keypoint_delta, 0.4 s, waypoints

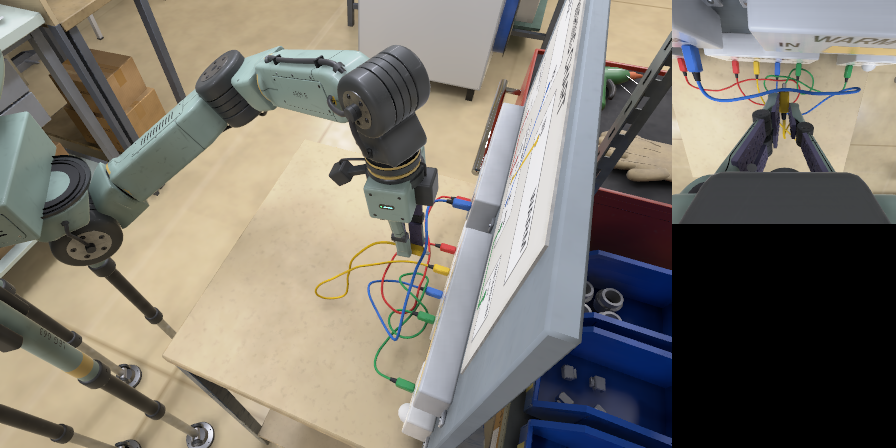R 78 502 333, 17 98 -7, -36 0 -93, 11. Base. Camera 716, -4 81 59, 100 4 0

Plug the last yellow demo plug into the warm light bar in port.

R517500491499500488505500508 B500500500
